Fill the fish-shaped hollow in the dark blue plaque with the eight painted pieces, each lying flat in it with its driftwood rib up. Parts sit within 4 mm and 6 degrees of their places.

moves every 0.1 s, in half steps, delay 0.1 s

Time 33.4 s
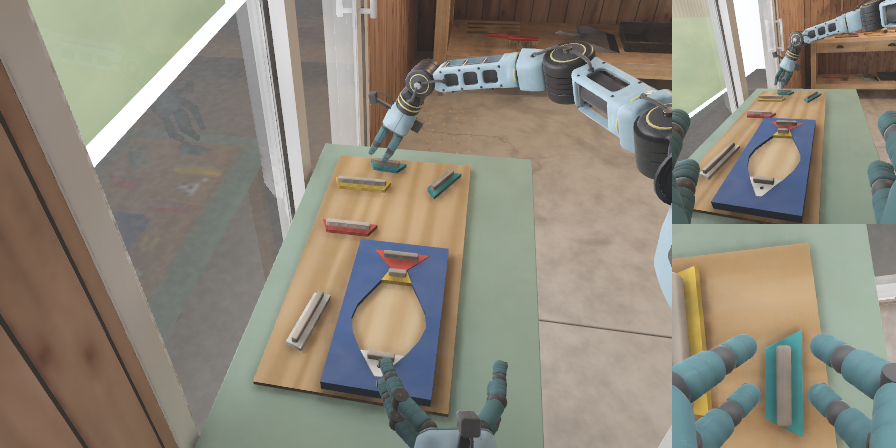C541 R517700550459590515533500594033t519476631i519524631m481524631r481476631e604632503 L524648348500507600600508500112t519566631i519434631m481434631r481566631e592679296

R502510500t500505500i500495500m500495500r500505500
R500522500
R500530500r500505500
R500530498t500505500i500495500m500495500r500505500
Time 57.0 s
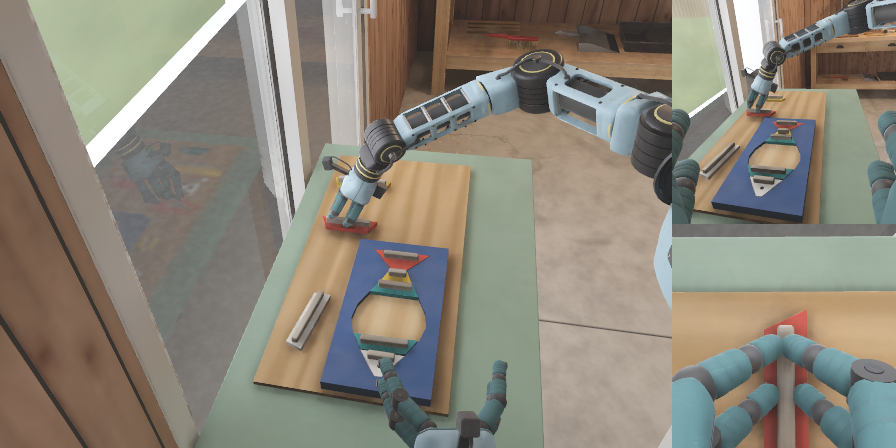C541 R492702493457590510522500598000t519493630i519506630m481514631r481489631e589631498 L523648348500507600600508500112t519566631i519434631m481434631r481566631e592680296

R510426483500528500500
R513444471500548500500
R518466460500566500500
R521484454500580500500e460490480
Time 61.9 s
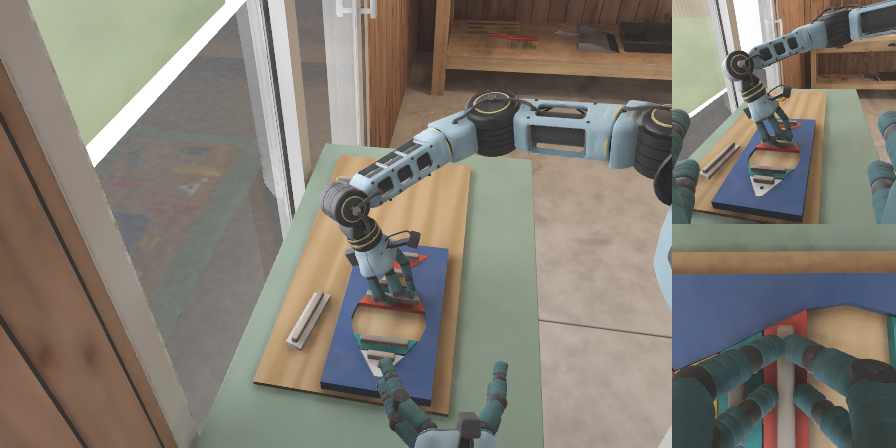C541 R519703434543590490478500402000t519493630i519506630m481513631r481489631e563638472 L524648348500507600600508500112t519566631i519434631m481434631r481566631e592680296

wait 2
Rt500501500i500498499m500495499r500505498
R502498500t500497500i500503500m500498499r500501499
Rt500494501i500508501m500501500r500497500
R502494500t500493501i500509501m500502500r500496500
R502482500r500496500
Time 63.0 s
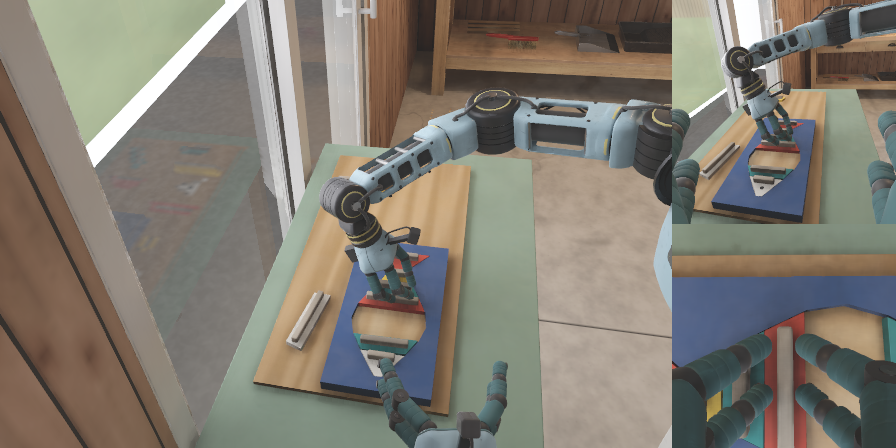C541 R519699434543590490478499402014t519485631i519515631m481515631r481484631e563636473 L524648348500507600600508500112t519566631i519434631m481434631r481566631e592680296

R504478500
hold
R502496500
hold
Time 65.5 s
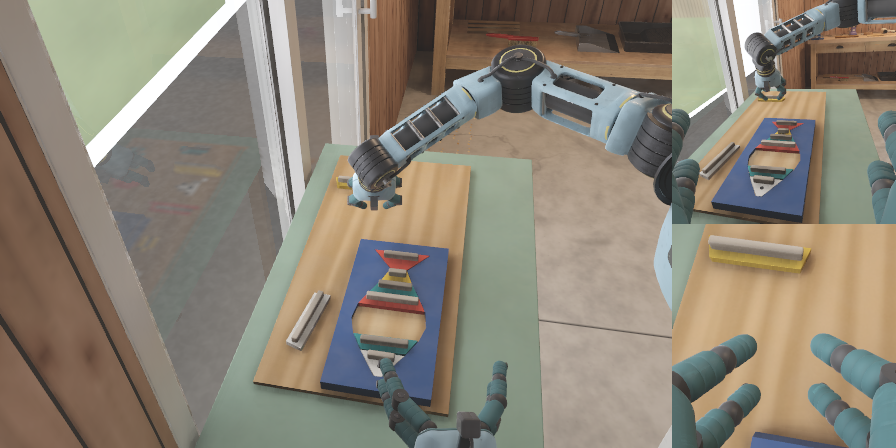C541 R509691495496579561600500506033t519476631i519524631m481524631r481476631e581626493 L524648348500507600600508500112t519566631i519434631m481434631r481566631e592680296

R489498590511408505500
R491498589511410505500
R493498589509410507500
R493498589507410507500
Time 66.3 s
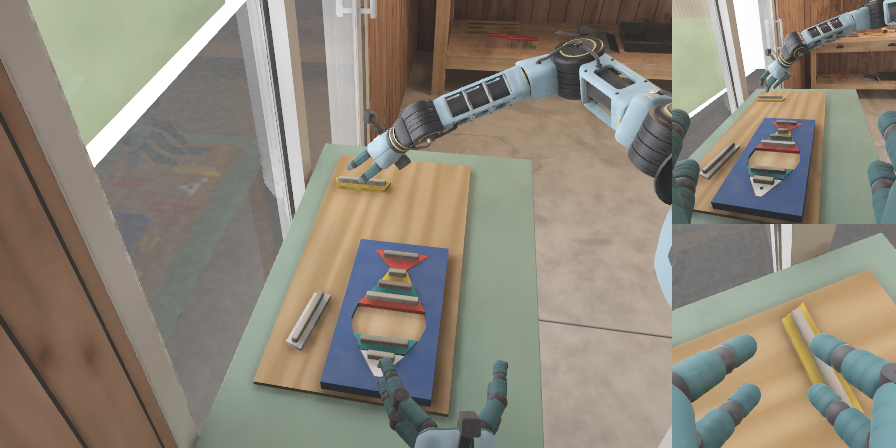C541 R504693523441574534550500587033t519476631i519524631m481524631r481476631e611631505 L524648348500507600600508500112t519566631i519434631m481434631r481566631e592680296

R498532557503448512500
R498524540503468510500
R500514522
hold
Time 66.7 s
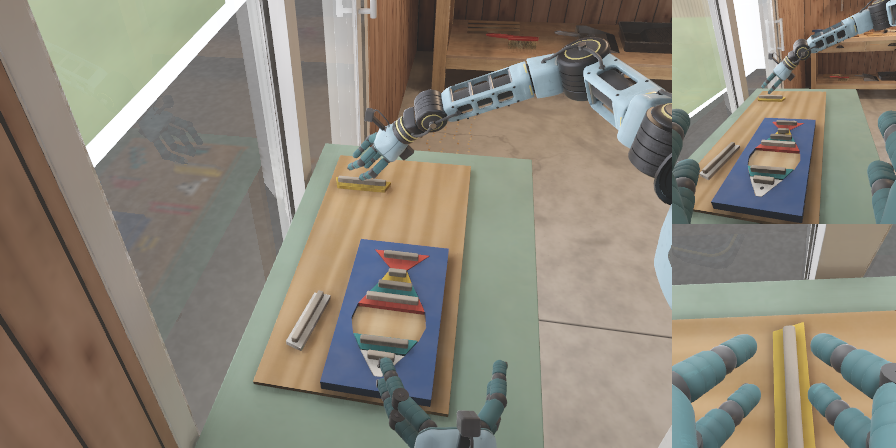C541 R503698531431570516523500597033t519476631i519524631m481524631r481476631e611631505 L523648348500507600600508500112t519566631i519434631m481434631r481566631e592680296

hold
hold
hold
hold
hold
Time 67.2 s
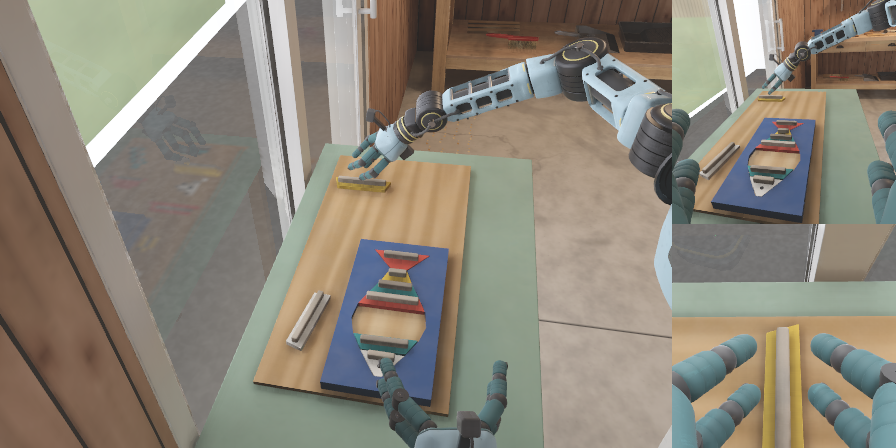C541 R503699532430570516522500598033t519476631i519524631m481524631r481476631e611631505 L524648348500507600600508500112t519566631i519434631m481434631r481566631e592680296

hold
R502496496
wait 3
R498510498t500505500i500494500m500495500r500505500
R494524499
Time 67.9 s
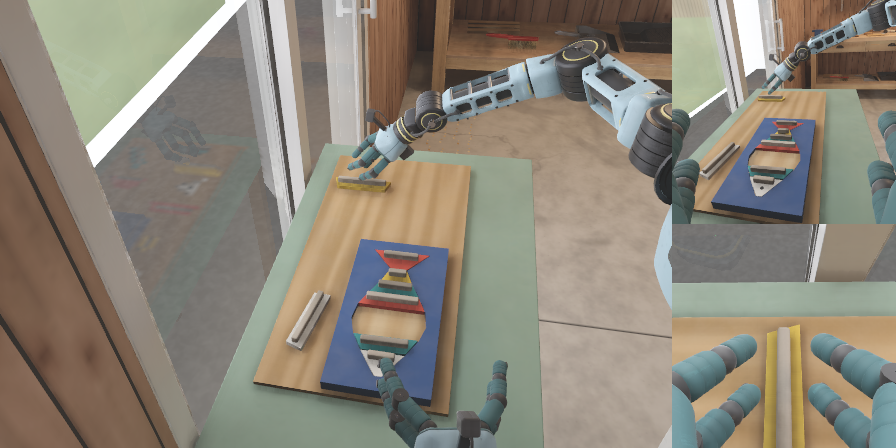C541 R503699531430570516522500598033t519476631i519524631m481524631r481476631e610631505 L524648348500507600600508500112t519566631i519434631m481434631r481566631e592680296

R492532499t500505500m500495500r500505500
R492532501t500505500i500494500m500495500r500505500
R496524500t500505500i500494500m500495500r500505500
R500516500t500505500i500494500m500495500r500505500
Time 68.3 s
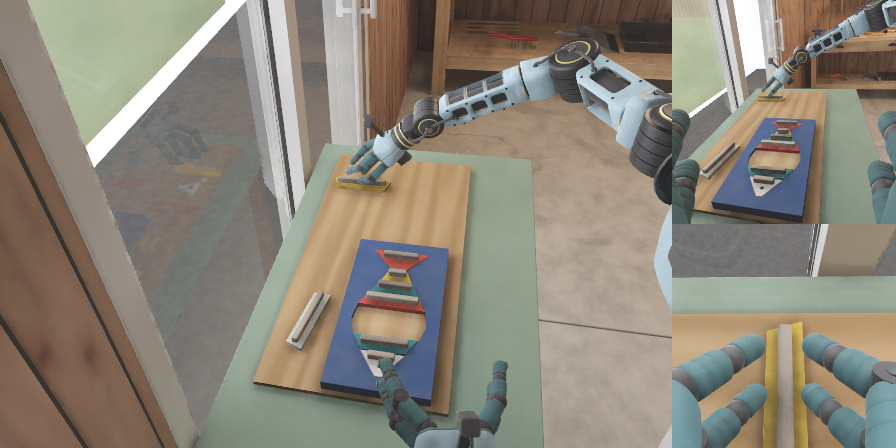C541 R502704532430570516522500598019t519482631i519517631m481518631r481482631e606632504 L523648348500507600600508500112t519566631i519434631m481434631r481566631e592680296

R502506498t500505500i500494500m500495500r500505500
Rt500505500i500494500m500495500r500505500
Rt500505500i500494500m500495500r500505500
Rt500505500i500494500m500499500r500502500
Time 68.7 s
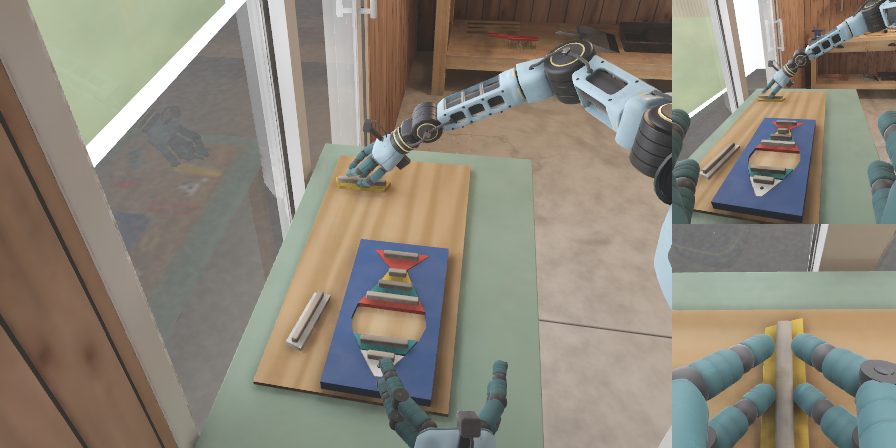C541 R502705532430570516522500598006t519488631i519511631m481513631r481487631e606632504 L524648348500507600600508500112t519566631i519434631m481434631r481566631e592680296

Rt500505500i500494500m500500499r500500499
Rt500505500m500500499r500500499
Rt500501499i500496498m500495498r500505498
Rt500502498i500495497m500493498r500507498
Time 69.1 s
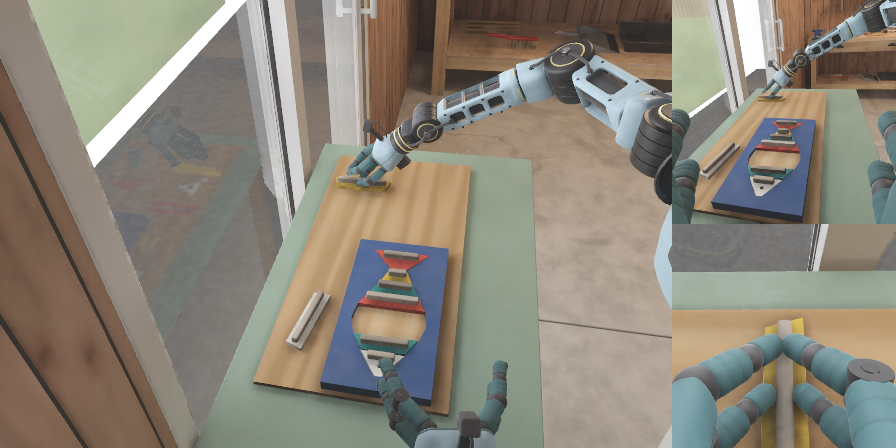C541 R502705532430570516522500598000t519493631i519506632m481513631r481488631e606632504 L523648348500507600600508500112t519566631i519434631m481434631r481566631e592680296

Rm500493498
Rt500502499
R502486498
R502470498
R502444496
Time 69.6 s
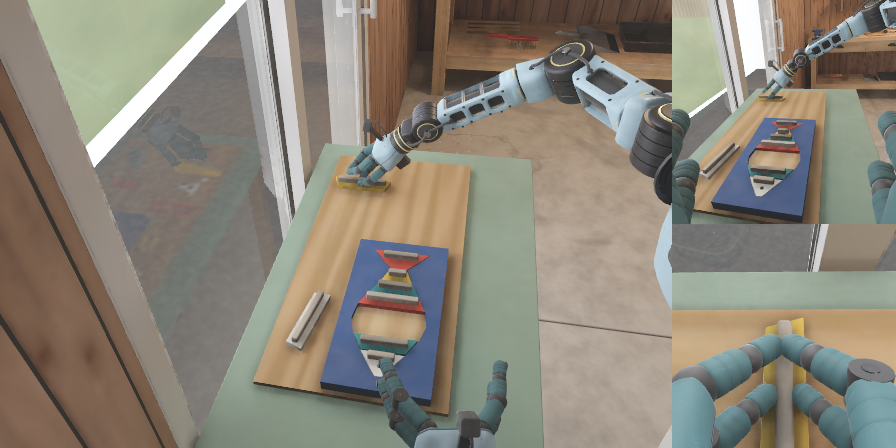C541 R502704532430570516522500598000t519492631i519505631m481512631r481488631e606632504 L523648348500507600600508500112t519566631i519434631m481434631r481566631e592680296

R503418492
R503408474
R505414445
R507434409
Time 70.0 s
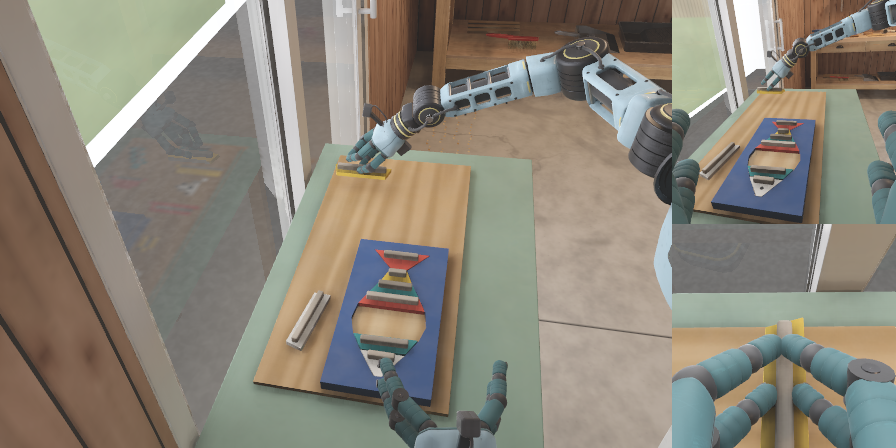C541 R502692529430570516522500598000t519492631i519505631m481512631r481488631e612631505 L524648348500507600600508500112t519566631i519434631m481434631r481566631e592680296

R510460374
R511480350
R512492336
R513496330
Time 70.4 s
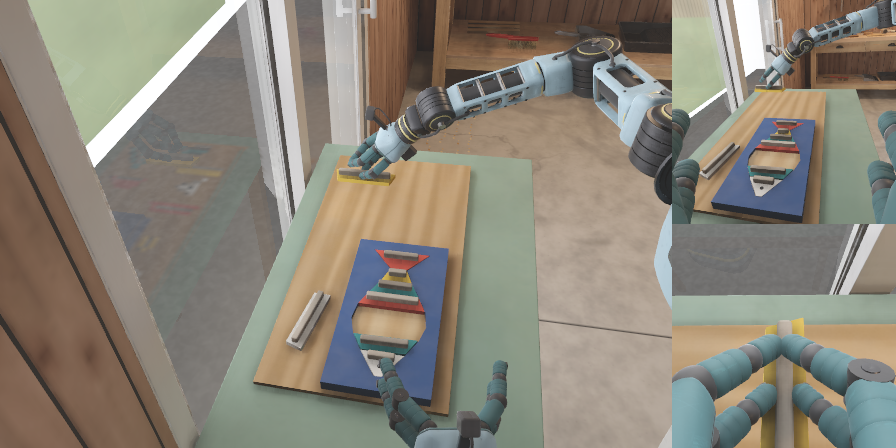C541 R503687508430570516522499597000t519492631i519505631m481512631r481488631e616630505 L524648348500507600600508500112t519566631i519434631m481434631r481566631e592679296

R513498328
R515498328
R515498326
R515500328
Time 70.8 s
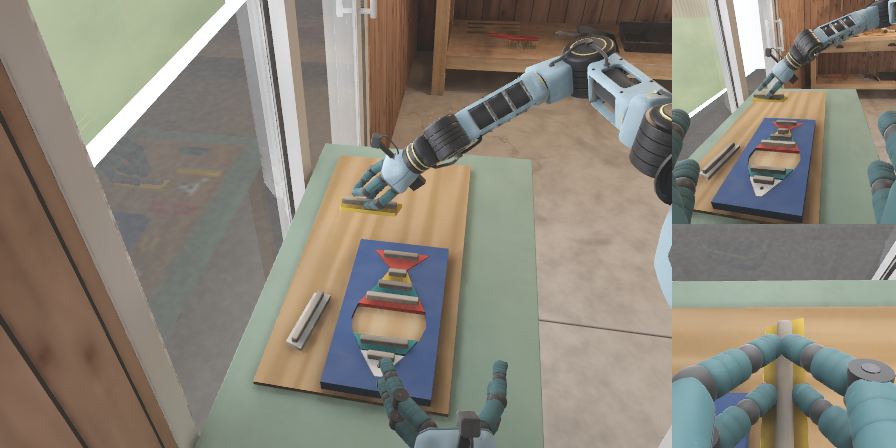C541 R505687481430569517522499597000t519492631i519505631m481512631r481488631e610630505 L524648348500507600600508500112t519566631i519434631m481434631r481566631e592679296

R515500328e405488477 Le500500500
R513498328
R513496330
R515502332
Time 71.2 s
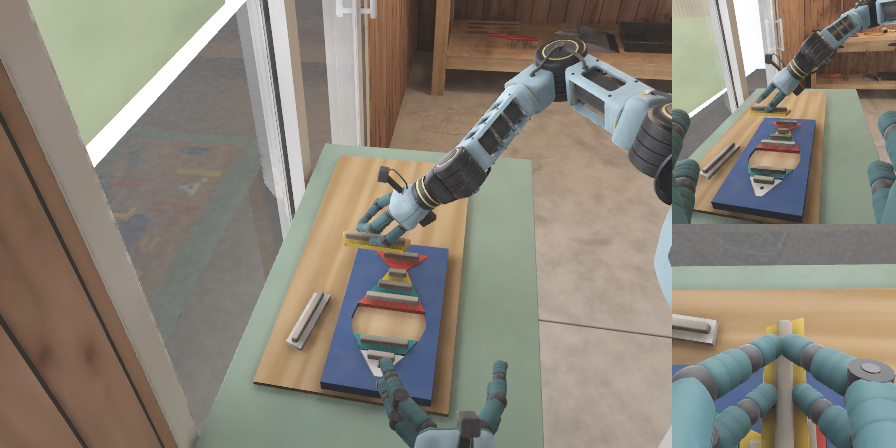C541 R507687454430569516522500597000t519492631i519505631m481512631r481488631e594628500 L524648348500507600600508500112t519566631i519434631m481434631r481566631e592680296

R515512332e368492423
R516524340i500497498e372498410
R513534352e384506403
R512538382e411512410
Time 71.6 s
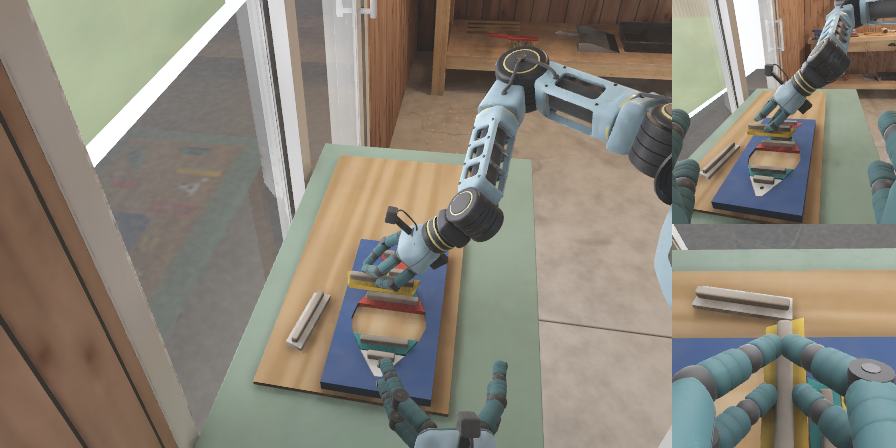C541 R508690429430569517522499597000t519492631i519505631m481512631r481488631e574628487 L524648348500507600600508500112t519566631i519434631m481434631r481566631e592680296

R510536419498498500500
R507526453
R506516479
hold
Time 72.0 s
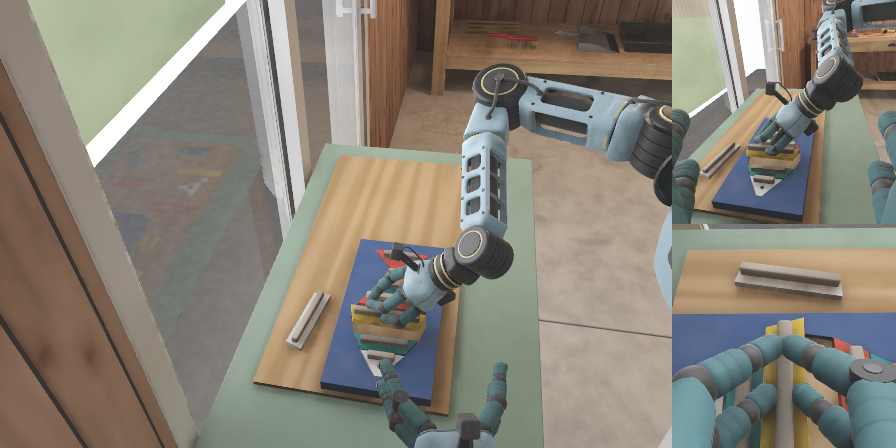C541 R509695418430569516522500598000t519492631i519506630m481512631r481488631e566630478 L524648348500507600600508500112t519566631i519434631m481434631r481566631e592680296

hold
hold
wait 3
R502498504
hold
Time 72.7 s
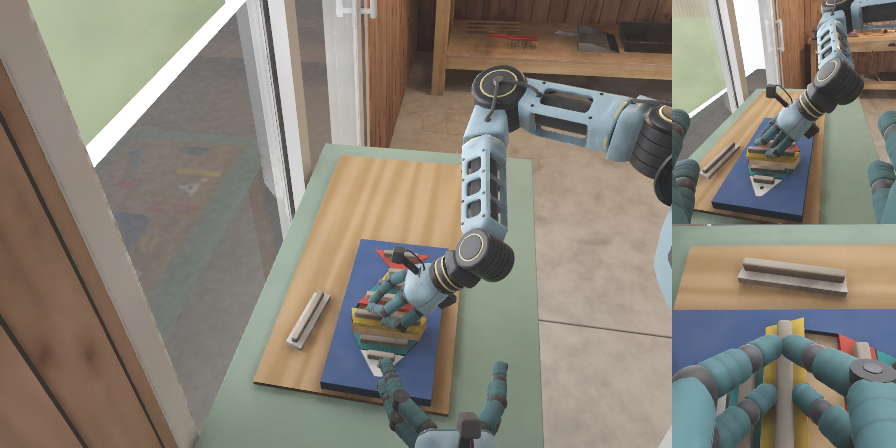C541 R509695418430569515521500598000t519492631i519506630m481512631r481488631e566630478 L524648348500507600600508500112t519566631i519434631m481434631r481566631e592680296

hold
hold
hold
R500506502
R500516502
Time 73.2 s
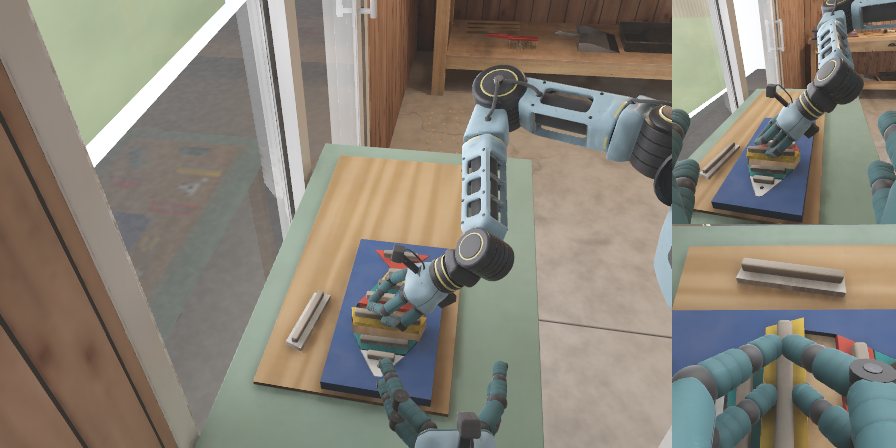C541 R509695418430569515521500598000t519492631i519506630m481512631r481488631e566630479 L524648348500507600600508500112t519566631i519434631m481434631r481566631e592680296

R500522502
R502524500
R502522500
R502520500
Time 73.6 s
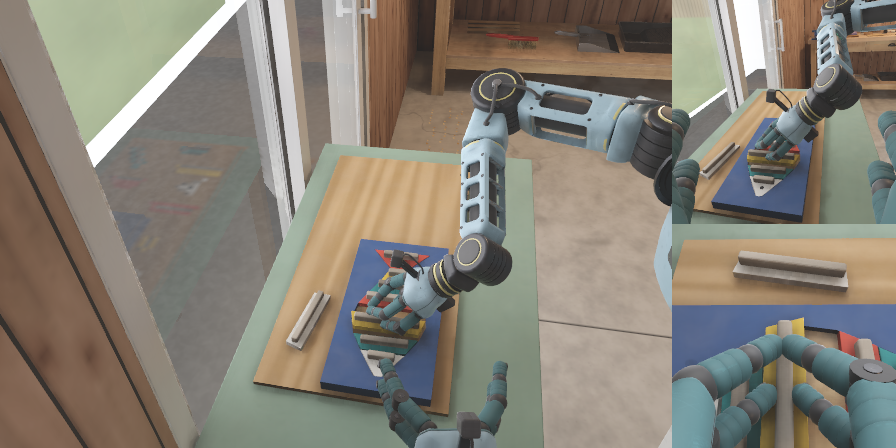C541 R509699418430569516522500598000t519492631i519506630m481512631r481488631e566632478 L524648348500507600600508500112t519566631i519434631m481434631r481566631e592680296

R502518498
R502514498
R502510498
hold
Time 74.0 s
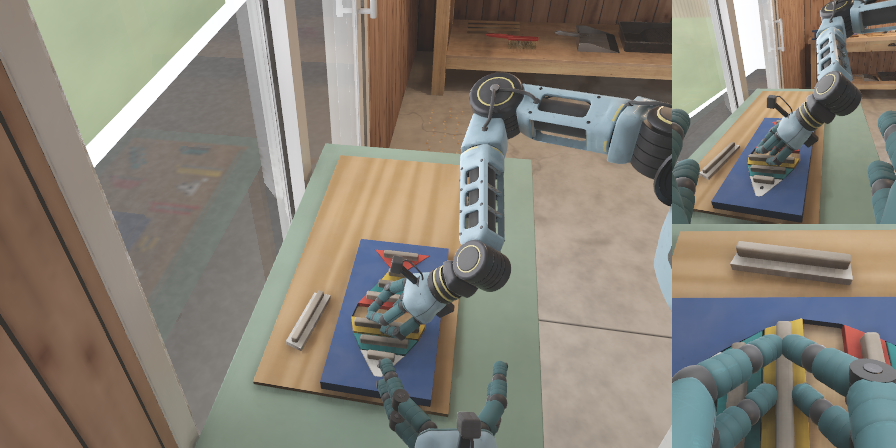C541 R509702418430569515521500598000t519492631i519506630m481512631r481488631e565633477 L524648348500507600600508500112t519566631i519434631m481434631r481566631e592680296

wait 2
R502498500
Rt500499500i500499500m500496499r500504499
R502496500t500495500i500505500m500500499r500500499
R502494500t500493501i500509501m500502500r500497500
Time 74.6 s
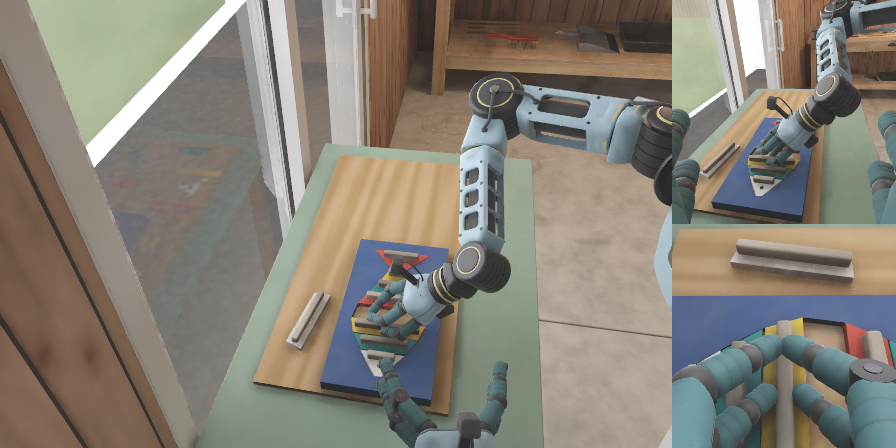C541 R509702418430569515521500598000t519491631i519506631m481513631r481488631e565633477 L524648348500507600600508500112t519566631i519434631m481434631r481566631e592680296

R502482500m500503500r500497500
R502470500t500496500i500506500r500497500
R502458500i500503500
R502454500r500499500
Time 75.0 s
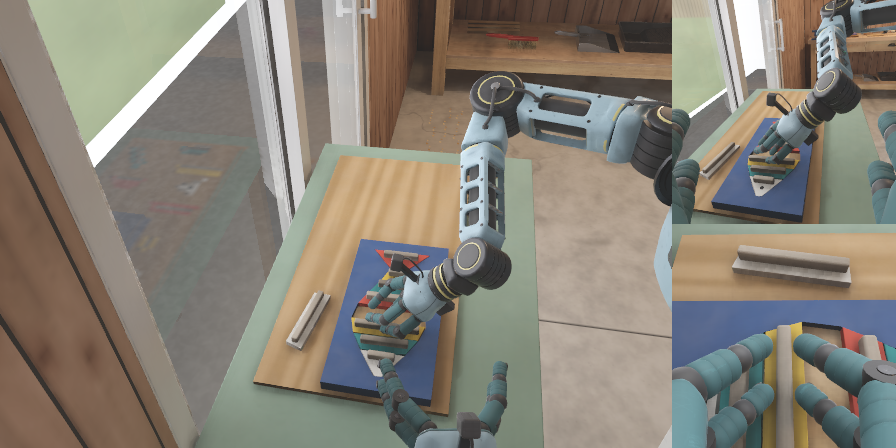C541 R509698418430569515521500598013t519485631i519514631m481516631r481485631e566632478 L524648348500507600600508500112t519566631i519434631m481434631r481566631e592680296

R502464500
hold
R502490500
hold
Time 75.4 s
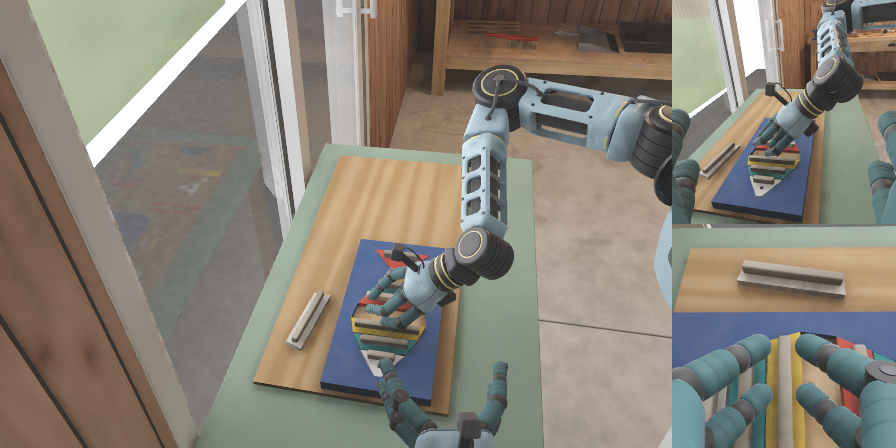C541 R509694418430569515521500598014t519485631i519515631m481516631r481484631e566630479 L524648348500507600600508500112t519566631i519434631m481434631r481566631e592680296

hold
hold
R498498500500494500500t500491500i500509500m500508500r500492500
R490498503500488500500
R477496508500472500500
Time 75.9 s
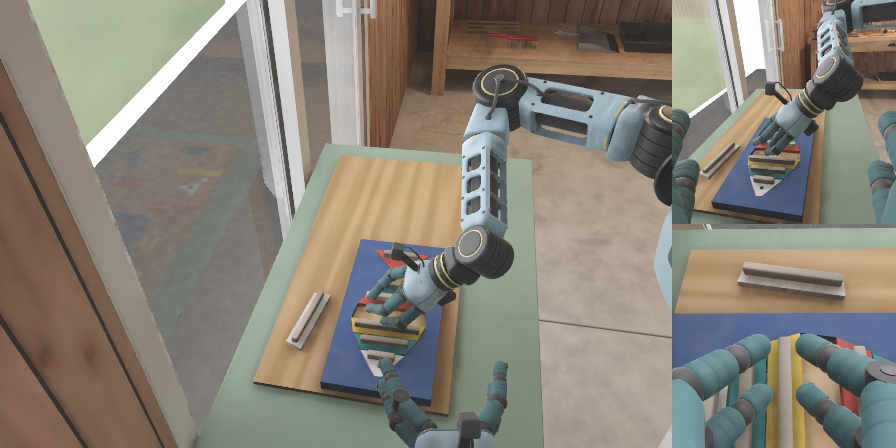C541 R509694418430569514520500598021t519481631i519518631m481519631r481481631e567630480 L524648348500507600600508500112t519566631i519434631m481434631r481566631e592680296

R461496514500454500500
R448496519500436500500
R436498524500424500500r500499500e551480549 Le500498500
R430498525500416500500
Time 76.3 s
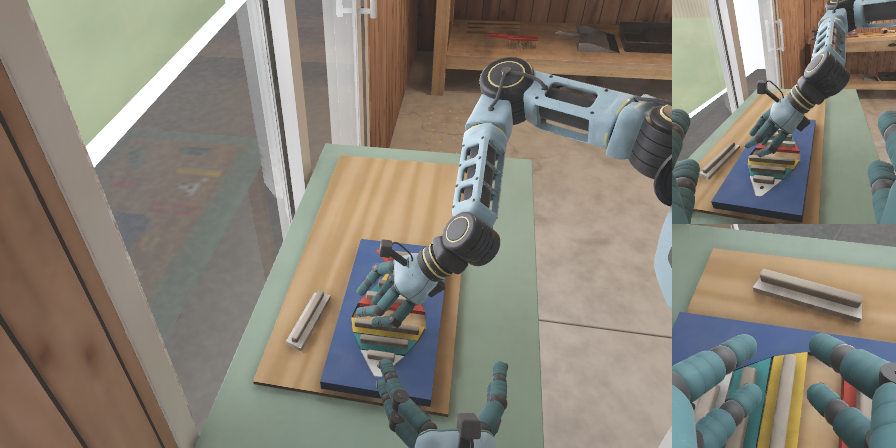C541 R502694420429570497496500600032t519476631i519524631m481524631r481476631e573628487 L524648348500507600600508500112t519566631i519434631m481434631r481566631e592680296

R430498525498414500500
R436496524498422500500e506470503
R442492522496432502500e493478493
R442488522496440504500e489498489
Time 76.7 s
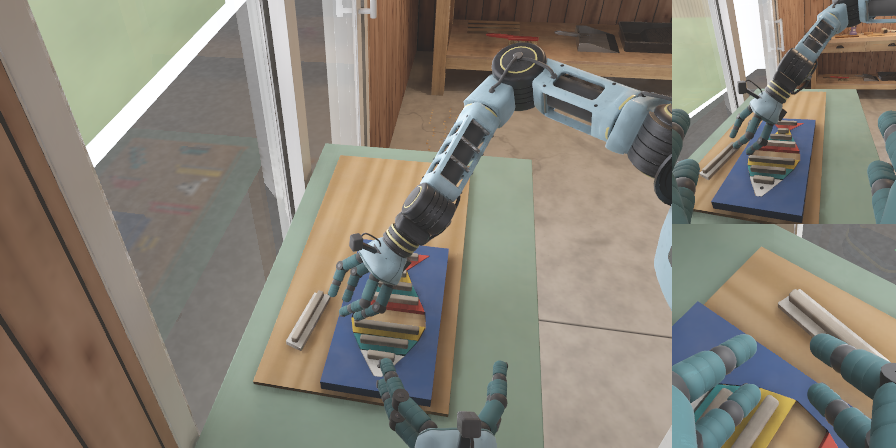C541 R492695422439572467452500588032t519476631i519524631m481524631r481476631e576624489 L524648348500507600600508500112t519566631i519434631m481434631r481566631e592680296

R442492520499442506500e482540486 Le496500500
R440500520498438504500
R441508518498434504500
R445516516496432502500
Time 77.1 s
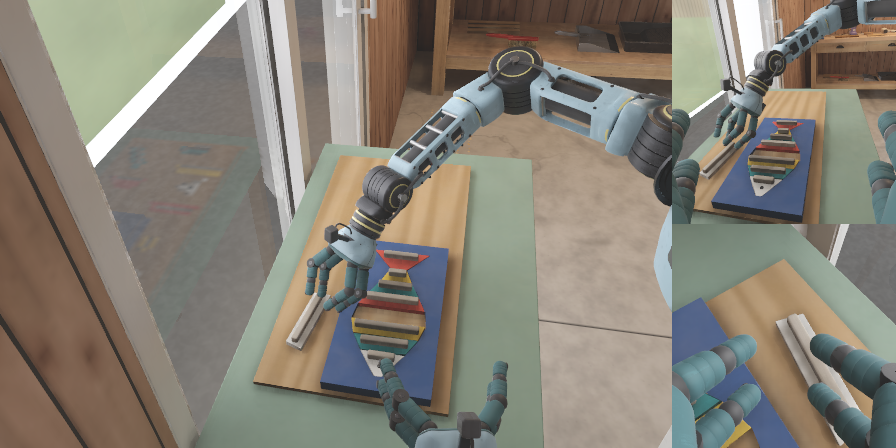C541 R483695426452572449427499568032t519476631i519524631m481524631r481476631e572631486 L524648348500507600600508500112t519566631i519434631m481434631r481566631e592680296

R455520513494438503500
R469520507494454503500
R484516504496472502500
R494510501
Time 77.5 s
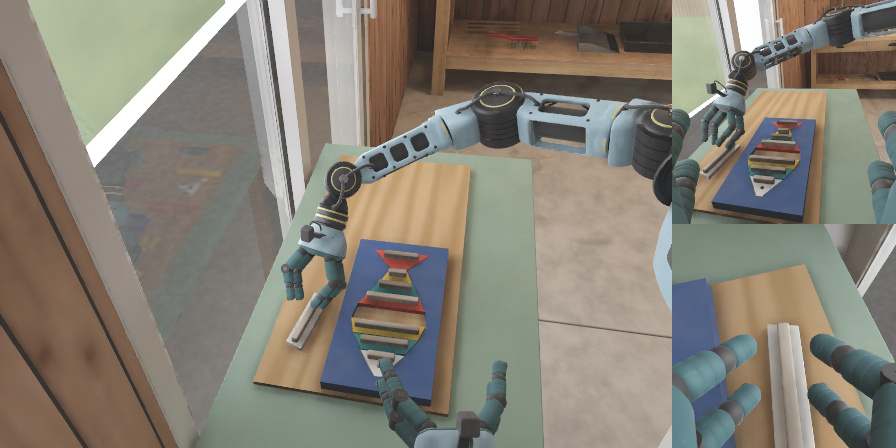C541 R476698428471570435409501541032t519476631i519524631m481524631r481476631e565640475 L523648348500507600600508500112t519566631i519434631m481434631r481566631e592680296

hold
hold
hold
hold
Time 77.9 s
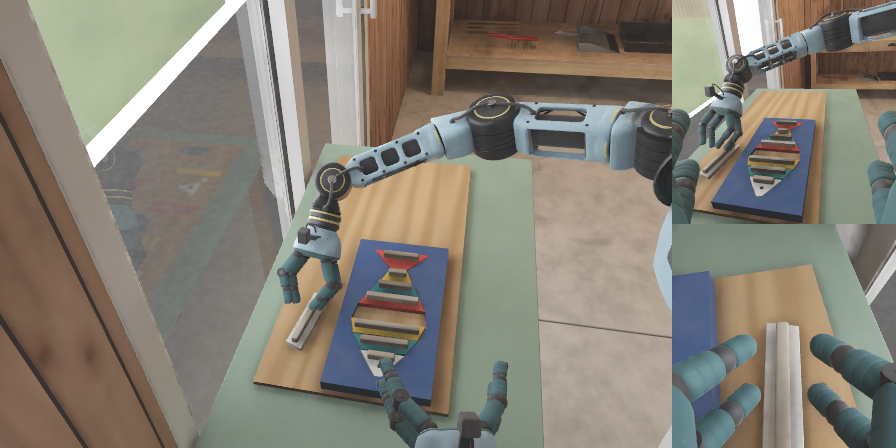C541 R475699428473570434408500538032t519476631i519524631m481524631r481476631e564641474 L524648348500507600600508500112t519566631i519434631m481434631r481566631e592680296

hold
hold
hold
R504498498
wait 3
R501510494t500504500i500495500m500495500r500505500
R501520490
